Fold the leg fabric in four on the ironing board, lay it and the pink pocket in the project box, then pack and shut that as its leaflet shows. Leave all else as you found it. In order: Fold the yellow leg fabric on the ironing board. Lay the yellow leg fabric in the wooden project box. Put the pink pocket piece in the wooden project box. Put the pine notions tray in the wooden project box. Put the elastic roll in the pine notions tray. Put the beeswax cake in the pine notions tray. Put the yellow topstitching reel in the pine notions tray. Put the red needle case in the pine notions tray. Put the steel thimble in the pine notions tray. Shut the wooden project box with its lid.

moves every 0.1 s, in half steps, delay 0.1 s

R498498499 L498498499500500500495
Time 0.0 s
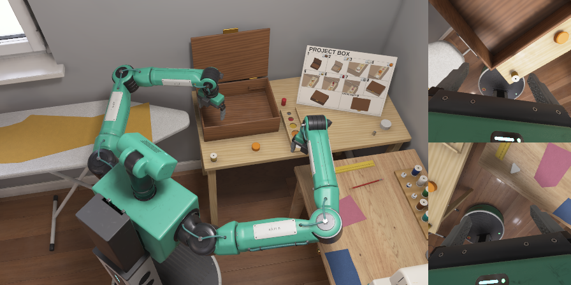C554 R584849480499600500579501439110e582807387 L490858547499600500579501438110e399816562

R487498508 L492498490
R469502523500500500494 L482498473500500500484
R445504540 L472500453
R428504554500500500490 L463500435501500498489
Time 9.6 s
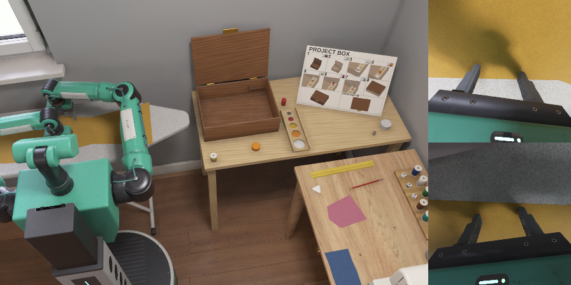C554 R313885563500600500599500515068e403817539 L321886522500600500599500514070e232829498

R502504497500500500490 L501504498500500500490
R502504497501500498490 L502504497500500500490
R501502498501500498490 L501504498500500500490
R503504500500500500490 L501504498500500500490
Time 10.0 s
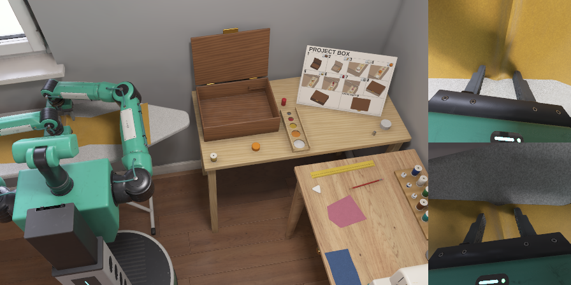C554 R313885563500600500599500515049e403817539 L321886522500600500599500514051e232829498

R504504498500500500490 L502504497500500500490
R504502498500500500490 L504502498500500500490
R503504500500500500490 L503504500498500499490
R503504500500500500490 L501504498500500500490
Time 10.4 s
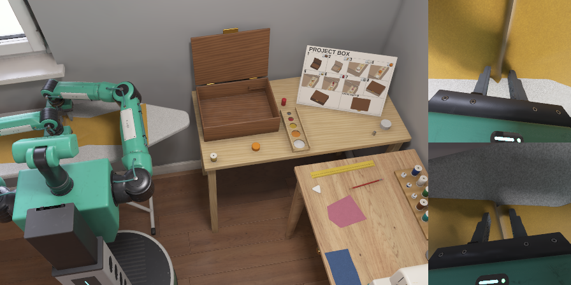C554 R313885563499600500599501515030e403817539 L321886522500600500599500514032e232829498

R503502500500500500490 L501504498500500500490
R503502500498500499490 L503504500500500500490
R503502500500500500490 L503504500500500500490
R503502500500500500492 L501504498500500500493
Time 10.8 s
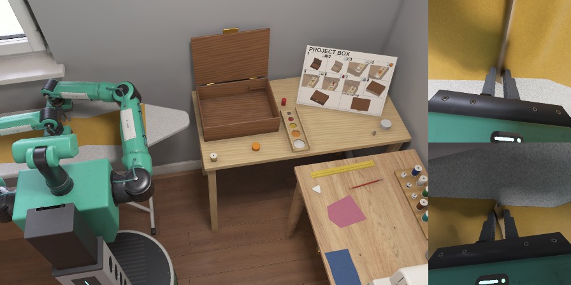C554 R313885563500600500599500515012e403817539 L321886522500600500599500514014e232829498

R503502500500500500494 L503504500500500500493
hold
hold
R501482498500498500500 L502482497500498500495
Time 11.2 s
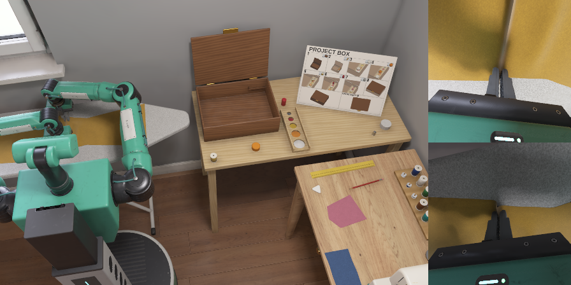C554 R313885563500600500599500515002e403817539 L321886522500600500599500514004e232829498

R502460497501496498500 L504458498500496500500
R504440498501496498495 L506438499501494498500
R510430497500496500500 L510428497501494498500
R514418500 L511416498
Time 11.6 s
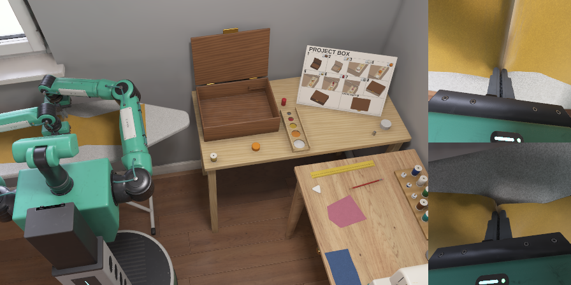C554 R314875563500600500598499518002e404812538 L322875522500600500598500518002e232824498

R518404503500500500500 L517404500e515448506
R522394503 L519394501497502500500e520442507
R522390501500502500500 L520388499e524442507
R523390499 L522388501500502500500e527444507
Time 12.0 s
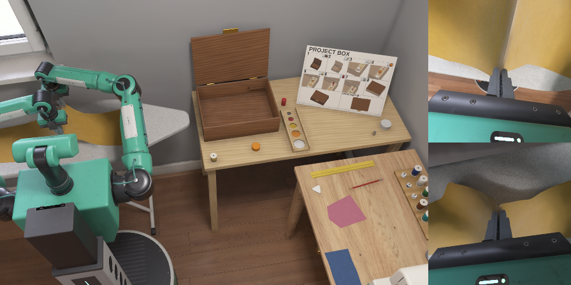C554 R317854564500600500599500517002e407802536 L325854522500600499598500518002e236812499

R523388502 L522388501e528438502
R523388502500502500500 L522390501500502500500e529418491
R523388502 L520388499e529414484
R524388500 L522388501e532408476
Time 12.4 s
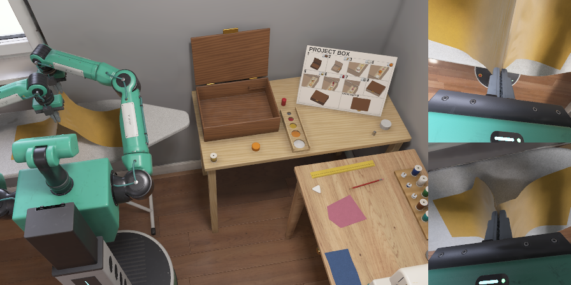C554 R322831565500600500599500516002e408791532 L329831523500600500599500517002e242796497

R523388502500502500500 L522390501500502500500e536416476
R524392500 L524392500e538416473
R526398501e484450467 L524396500e540416467
R528404502e482446463 L526402501e543422467
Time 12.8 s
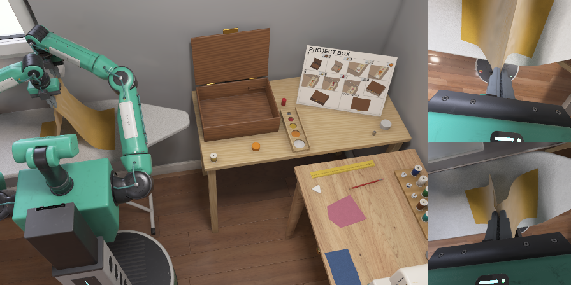C554 R327808565500600500599500516002e407781526 L333808524500600499599500516002e250777491

R529408501e483454466 L527408500e546430469
R537416504e490456466 L535416503e554438475
R547428506e501464474 L547428506e561452489
R563454508e531474487 L563456508e566472510
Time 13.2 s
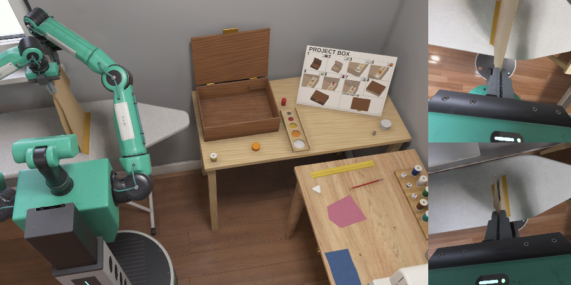C554 R334791566500600500599500516002e406771519 L340791525500600499599500516002e261764485

R576488510e558480494 L575488511e565488522
R580518512e577492502 L580518512e559500527
R575536511 L575536511501502498500e553506530
R574554510 L574554510
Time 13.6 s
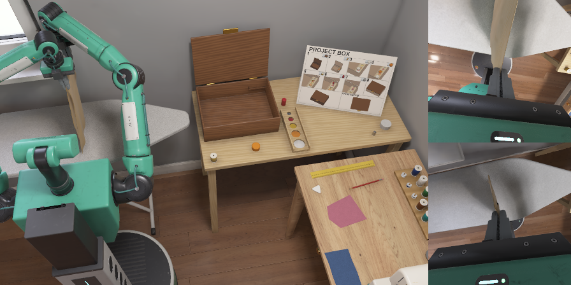C554 R349792569500600500599500516002e421769519 L356792527500600499599500515002e274762490

R572568509 L572568509
R575576509 L574578510500500500500
R575580509 L574580510e553522535
R573582507 L574584510e556524532
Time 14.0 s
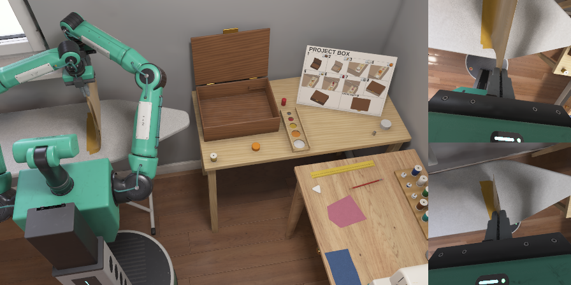C554 R365808571500600500599500515002e441775522 L371808530500600499599500515002e285766497

R572582509 L573582507
R570584508e568538504 L570584508
R569582510e564536499 L571582511e560546540
R570582508 L569582510e563552539
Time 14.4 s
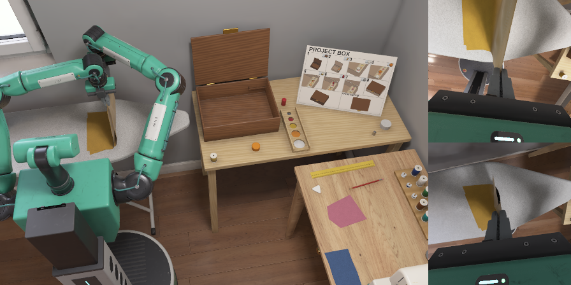C554 R380826573500600500599500515002e457783522 L387826532500600500599500515002e298773503

R572582509 L569582510e566548532
R569578510 L567580508
R561572507 L563574508
R548556505 L547556506
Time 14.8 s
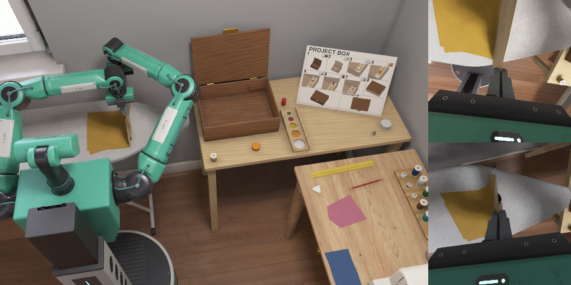C554 R394843576500600500599500515002e469792520 L401843534500600499599500515002e311782509

R532538503 L532538503
R514516500 L514518500
R502504497
hold
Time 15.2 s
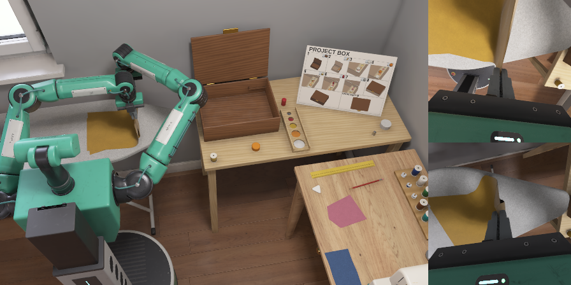C554 R399848576500600500599500515002e473795519 L406849535500600500599500515002e316785510

hold
hold
hold
R497498498 L498498496
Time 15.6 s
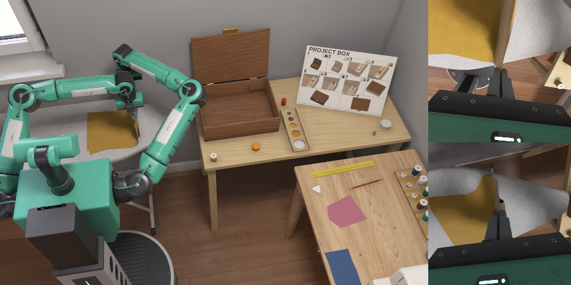C554 R399848576500600500599500515002e473795519 L406848535500600500599500515002e316785510

R494498498 L493496495
hold
L497498498
hold
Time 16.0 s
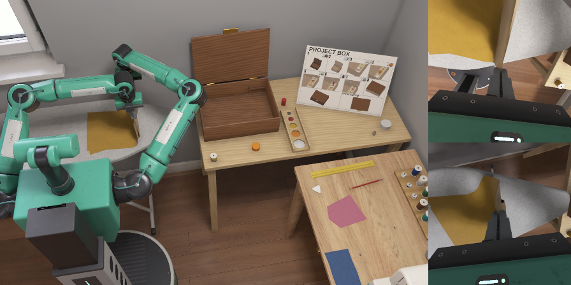C554 R398848576500600500599500515002e473795520 L405848535500600500599500515002e315785510

hold
hold
R493498495500500497500 L495498497
R477500494500500493500 L477500494502498494500
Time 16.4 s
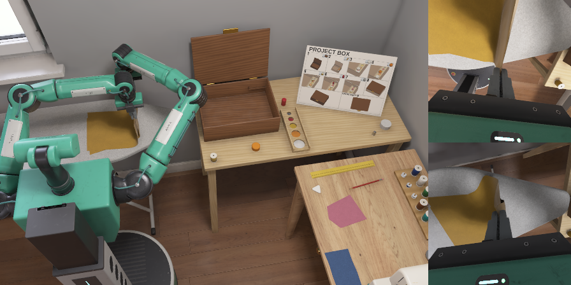C554 R398848576500600500599500515002e472795520 L405848535500600500599500515002e315785510

R458502490502500490500 L457504492502498490500
R433506487504500483500e430478527 L429508489503500482500
R415512485502500480500e409474532 L414512486504500481500e383502503
R407518483503500478500e395480534 L407518483504500481500e373506496
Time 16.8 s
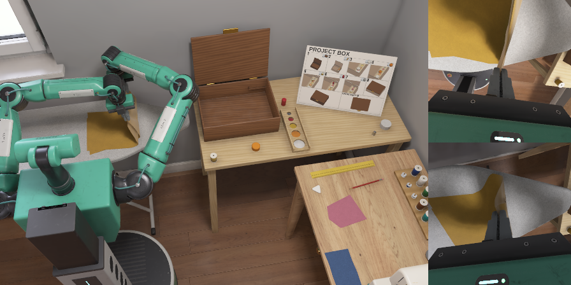C554 R386850574511599501598489515002e459790525 L393850533511599502598489515002e296785511

R405524482505500479500e391490533 L407524483502500480500e373516493
R409528483504500481500e389498529 L407530483502500480500
R411532484503500482500e387504525 L408532484503500482500
R418538484504500483500 L418538484504500483500
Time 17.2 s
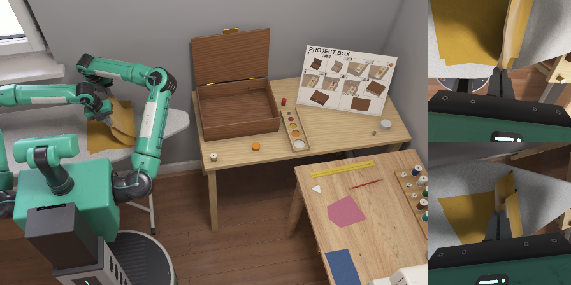C554 R367856571526597503595474515002e437789531 L373857530525597504595474515002e270789508

R427542485503500485500 L429544487503500485500
R442548489502500487500 L442550489502500487500
R451554490504500488500 L450554492501500488500
R459558493502500490500 L459558493501500488500
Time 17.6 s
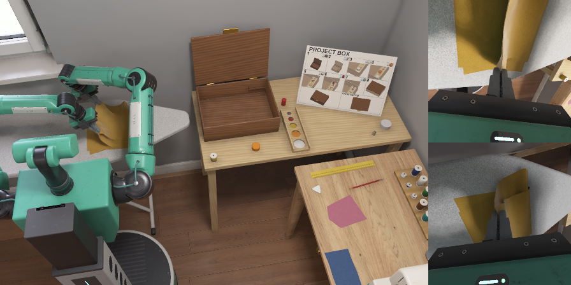C554 R354867569536593505592464514002e419793534 L360867528535593506592464515002e252798505

R464556492502500490500 L464558492502500490500e450544487
R473546493501500491500 L470548494501500491500e462534488
R480534493502500494526 L479534495502500494526e472526490
R490518498 L491518496e485520497
